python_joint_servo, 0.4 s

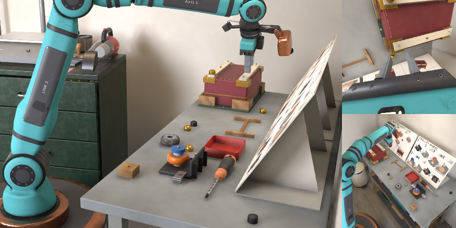R joints -51 14 83 19 76 20, 493 638 967, -17 30 -94, -42 84 34, 38. Camera 1404 -650 1329, -67 67 -33, 70 71 1
arm.servo_j([-0.883, 0.244, 1.454, 0.337, 1.329, 0.354])
arm.gripper.move(0.038)

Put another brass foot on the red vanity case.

arm.servo_j([-0.817, 0.291, 1.453, 0.486, 1.275, -0.558])
